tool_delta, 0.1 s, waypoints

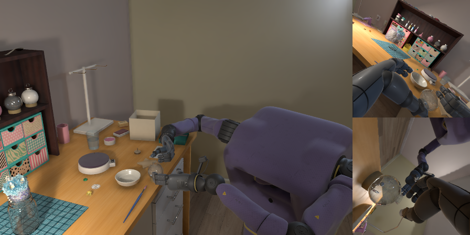R -75 579 1070, -66 6 -75, 75 -4 -66, 24, tips 16 20 106, 26 60 107, 7 60 107. L -33 588 956, -42 26 87, 90 0 43, 82, tips 17 9 105, 26 -89 106, 7 -89 106. Camera 682, 0 36 93, 100 0 0

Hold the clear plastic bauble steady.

R482500500500500500501t500499500i500500500m500500500 L500500500500499500501t500500500i500500500m500500500
